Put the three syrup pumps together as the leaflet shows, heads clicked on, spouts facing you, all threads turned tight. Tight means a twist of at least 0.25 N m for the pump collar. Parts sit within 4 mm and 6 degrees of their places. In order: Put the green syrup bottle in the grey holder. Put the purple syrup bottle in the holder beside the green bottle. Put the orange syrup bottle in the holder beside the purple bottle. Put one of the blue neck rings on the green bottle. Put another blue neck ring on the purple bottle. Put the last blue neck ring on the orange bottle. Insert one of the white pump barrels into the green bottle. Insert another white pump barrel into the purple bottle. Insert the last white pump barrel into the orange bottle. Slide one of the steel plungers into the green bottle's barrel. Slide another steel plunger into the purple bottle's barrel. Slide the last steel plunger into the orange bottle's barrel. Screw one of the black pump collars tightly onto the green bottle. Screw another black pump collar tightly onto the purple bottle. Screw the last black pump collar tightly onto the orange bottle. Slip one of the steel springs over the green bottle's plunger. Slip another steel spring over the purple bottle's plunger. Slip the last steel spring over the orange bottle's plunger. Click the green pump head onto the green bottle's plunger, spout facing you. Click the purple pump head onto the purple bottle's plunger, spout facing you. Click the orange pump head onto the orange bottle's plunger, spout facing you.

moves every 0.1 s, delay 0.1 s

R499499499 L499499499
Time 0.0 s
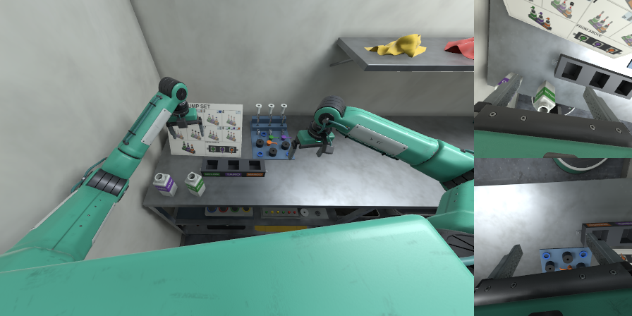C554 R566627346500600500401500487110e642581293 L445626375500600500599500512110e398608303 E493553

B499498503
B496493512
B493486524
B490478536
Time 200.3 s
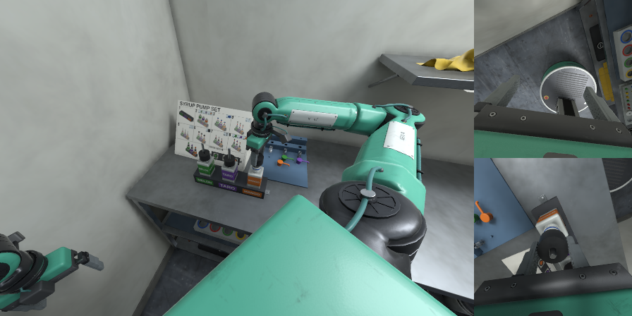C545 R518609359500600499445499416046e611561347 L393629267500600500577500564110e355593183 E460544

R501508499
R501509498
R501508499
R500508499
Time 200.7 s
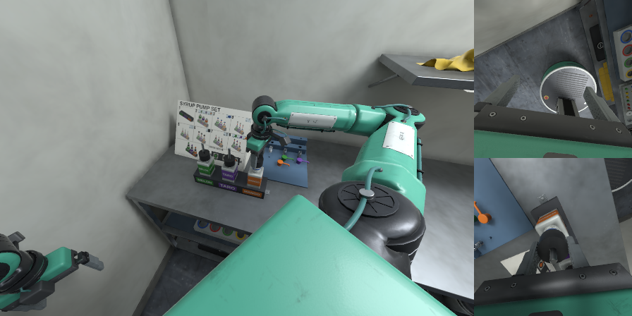C545 R518612359500600499445499416046e611561346 L393629267500600500577500564110e355593183 E460544

R500508499
R500508499
R501507499
hold
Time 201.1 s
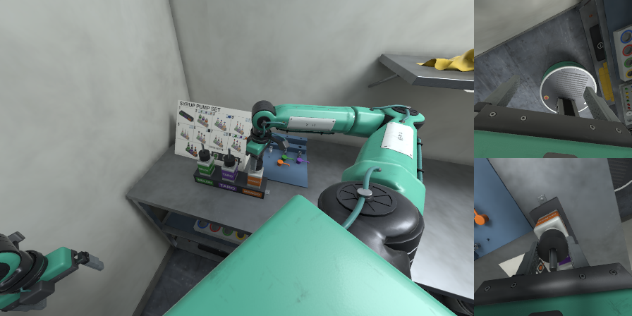C545 R518616359500600499445499416046e611561346 L393629267500600500577500564110e355593183 E460544

R500500499
R500500499
hold
R500500499500503500506
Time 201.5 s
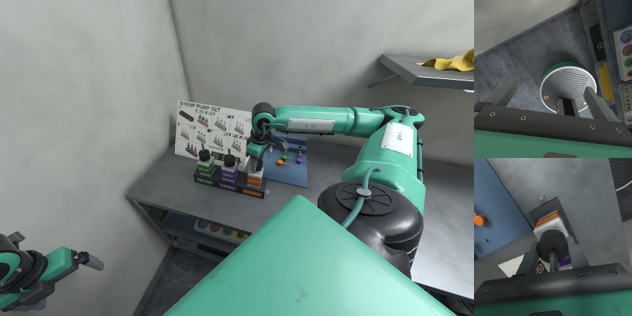C545 R518617359500600499445499416046e611562346 L393629267500600500577500564110e355593183 E460544

R500500499500517500500
R500500499500533500500
R501500499500546499500
R501500499500553499500
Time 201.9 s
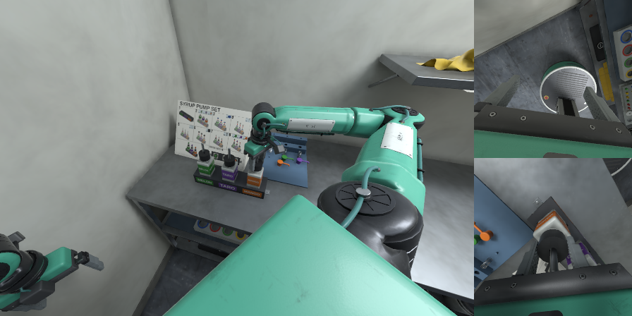C545 R518617359500600499421499438046e611562346 L393629267500600500577500564110e355593183 E460544

R501500499500555499500
R500500499500555500500
R500500499500555500500
R500500499499555499500
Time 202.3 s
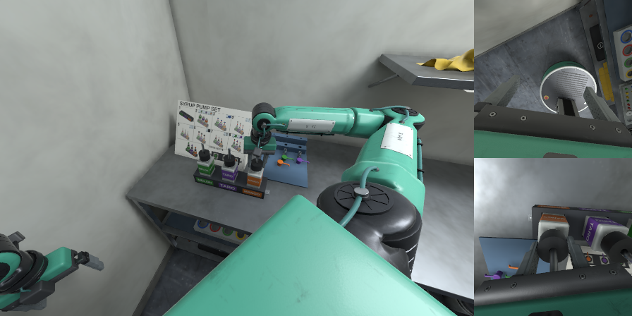C545 R518617359499600500401499513046e611562346 L393629267500600500577500564110e355593183 E460544

R501500499499556500500
R501500498499556500500e499497502
R501500498499556500500
R500500499499555499500
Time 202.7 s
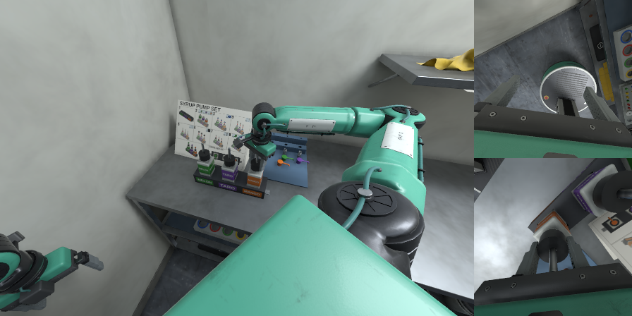C545 R518616359499600500442500582046e611561346 L393629267500600500577500564110e355593184 E460544

R500500499499555499500
R500500498499556500500
R501500498499556500500
R501500498499556500500
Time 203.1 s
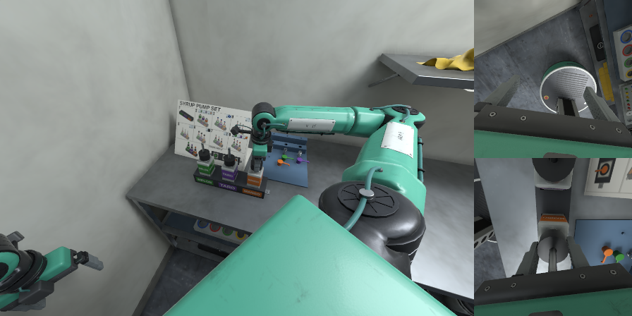C545 R518616359500600500519500598046e611561346 L393629267500600500577500563110e355593183 E460544

R500500498499556500500
R500500498499555500500
R500500498499555500500
R500500499499555500500
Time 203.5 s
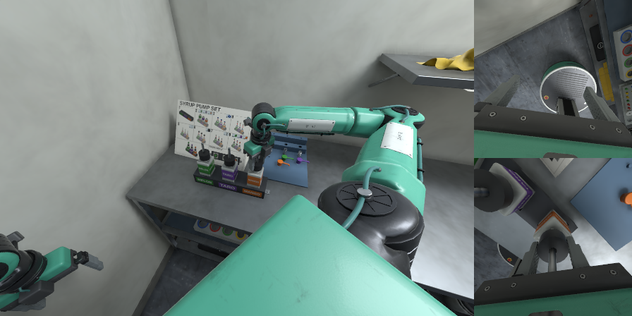C545 R518616359500600500584500554046e611561346 L393629267500600500577500563110e355593184 E460544

R500500499499556501500
R500500498499556501500
R500500498499556501500
R500500499499555500500e500498502
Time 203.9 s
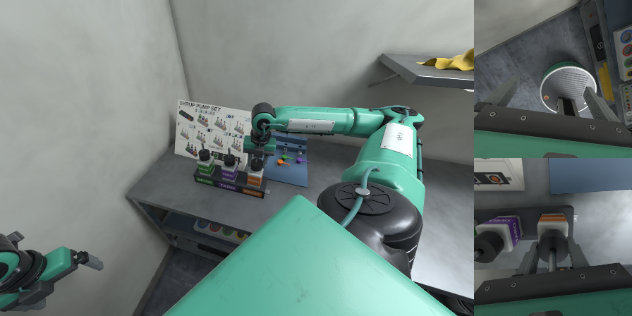C545 R518617359500600500597500475046e611562346 L393629267500600500577500564110e354593184 E460544

R500500499499555500500
R500500499500554500500
R500500499500545500500
R500500499500532500510
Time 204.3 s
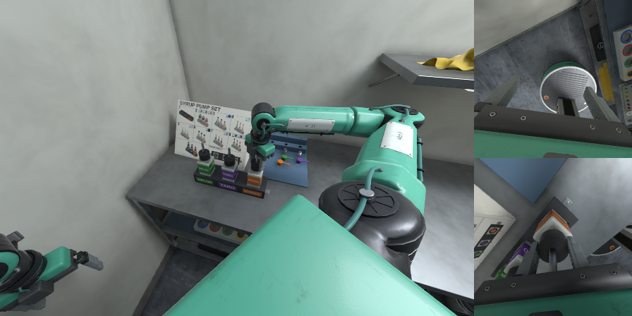C545 R518616359500600500551500414046e611561346 L393629267500600500577500564110e355593184 E460544

R500500499500517501500
R500500499500506501500
R501499499500501500500
R501499499500497500500
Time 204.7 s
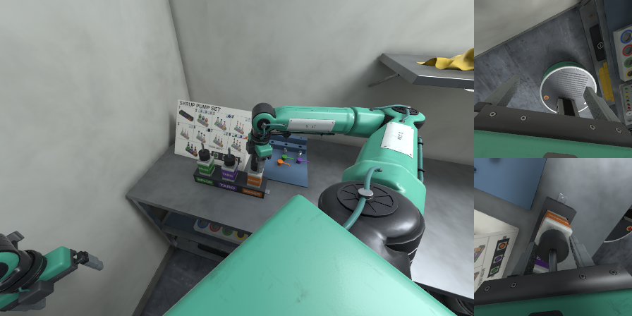C545 R518617359500600499530500405056e611561346 L393629267500600500577500564110e354593184 E460544

R500499499500483500500
R500499499500466500500
R500499499500453500500
R500499499501447500500
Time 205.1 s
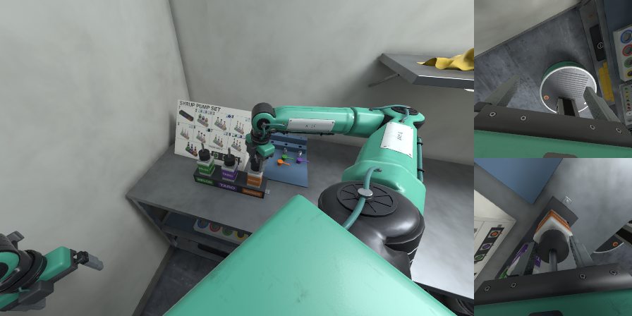C545 R518617359500600499560499420056e611561346 L393629267500600500577500564110e354593184 E460544

R500499498501444501500
R500499498500443501500
R501499499500443500500
R501499499501444500500
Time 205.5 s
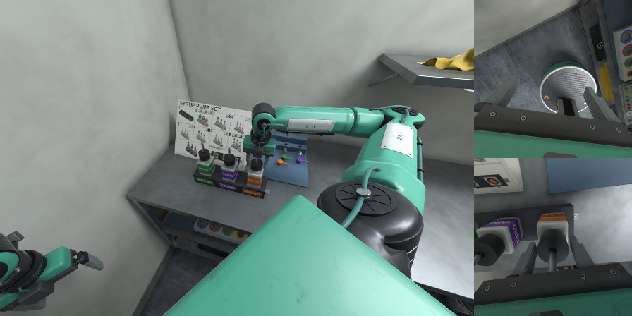C545 R518617359500600499599500490056e611562346 L393629267500600500577500564110e354593184 E460544

R500499499501443501500e499498501
R500499499500443501500
R500499499500444500500
R501500499501444500500
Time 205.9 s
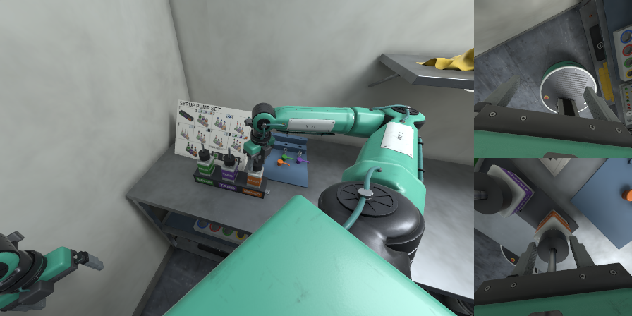C545 R518617359500600499575501567056e611561346 L393629267500600500577500564110e354593184 E460544

R500499499501443500500
R500499499500443500500
R500499499500444501500
R501499499500443501500
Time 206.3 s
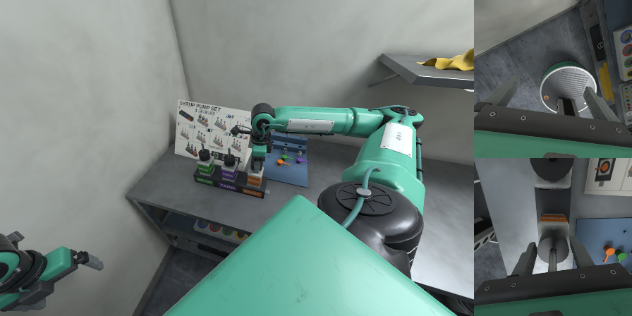C545 R518617359500600499501501600056e611562346 L393629267500600500577500564110e355593183 E460544

R501499499500443500500
R500499499501443500500
R500499499501444501500e499496502
R500499499500443500500
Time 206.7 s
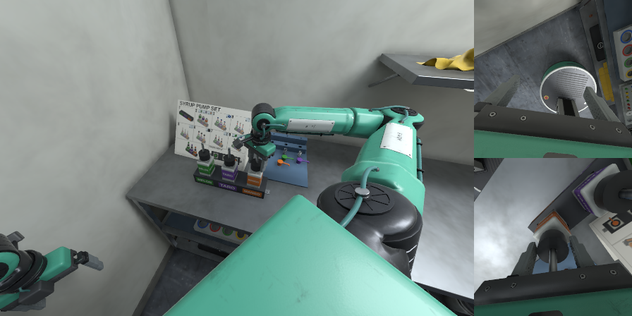C545 R518617359500600500427500568056e611562346 L393629267500600500577500564110e354593183 E460544

R500498499500443500500
R500500498500443500500
R501500498500443500500
R501499499500443500500
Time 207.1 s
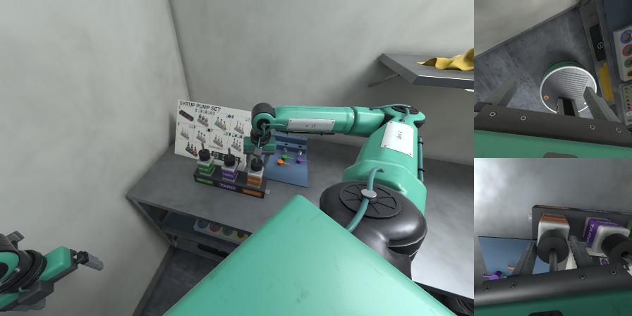C545 R518617359500600499400500492056e611561346 L393629267500600500577500564110e354593183 E460544

R500498499501444501500
R500499499501446501500
R501500499500455500500
R500499499500467500500
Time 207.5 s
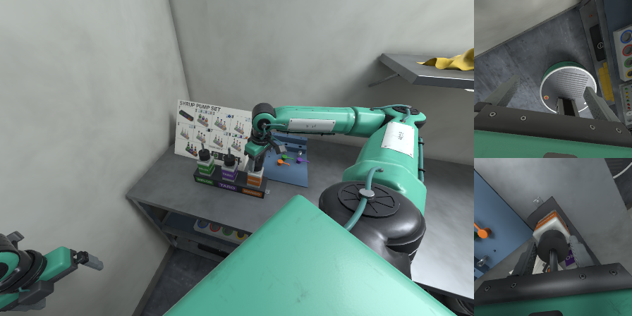C545 R518617359499600499437499422056e611561346 L393629267500600500577500564110e354593184 E460544

R500499499500482500500
hold
hold
R500499499501500500486
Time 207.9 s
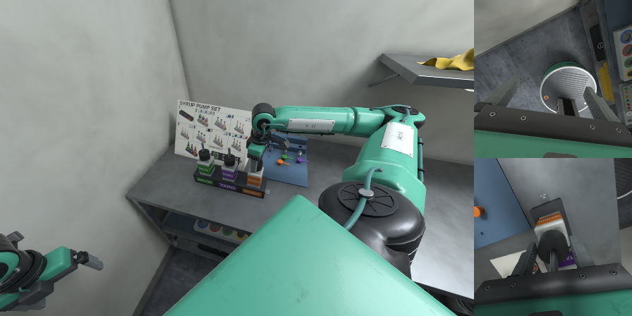C545 R518617359500600499456499410056e611561346 L393629267500600500577500564110e354593184 E460544

hold
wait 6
R501499499
hold
hold
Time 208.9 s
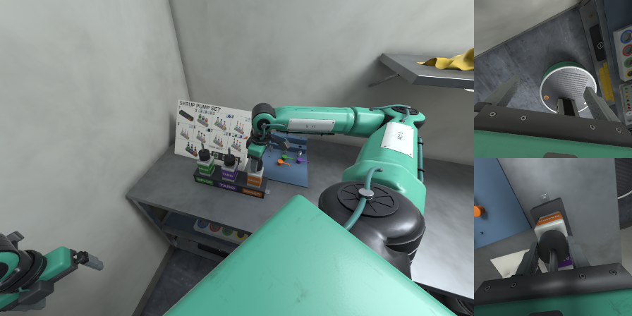C545 R518617359500600500456499410047e611561346 L393629267500600500577500564110e354593184 E460544

R501499499500518500500
R500499499500536500500
R500499499500548500500
R500499499499553499500
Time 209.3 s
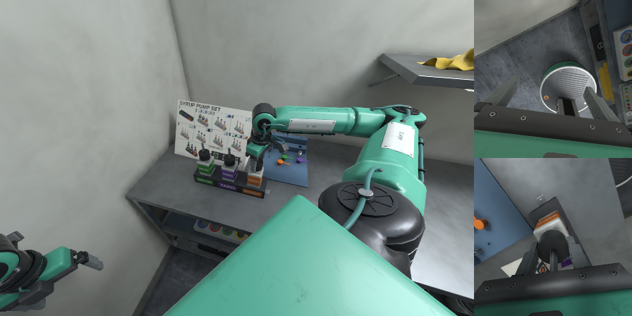C545 R518617359499600500435499424047e611561346 L393629267500600500577500564110e354593184 E460544

R501499499499556500500
R501499499500557500500
R501499499500557499500
R500499499499556499500
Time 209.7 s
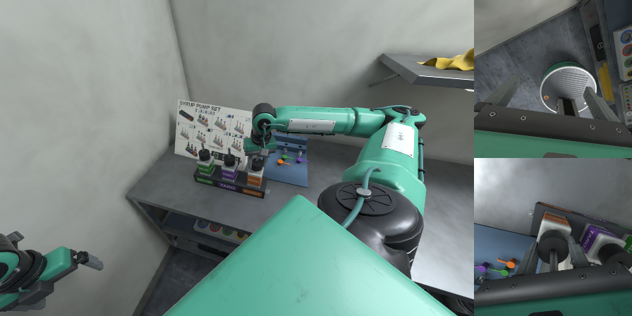C545 R518617359499600499400499494047e612561346 L393629267500600500577500564110e355593183 E460544

R500499499500557499500e498499503
R501499498500557500500
R501499498500557500500
R501499499499557500500
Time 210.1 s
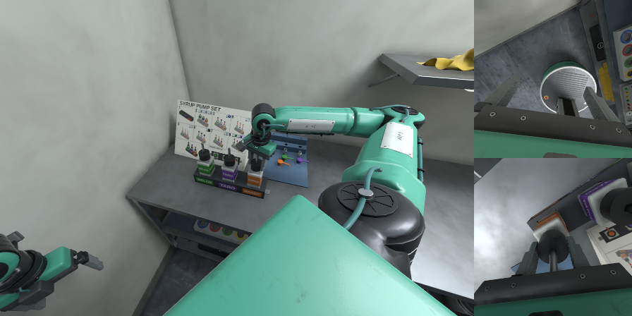C545 R518617359500600500428500570047e611561346 L393629267500600500577500564110e355593183 E460544

R500499499499557499500
R500499498499557499500
R500499498500557500500
R501499498500557500500
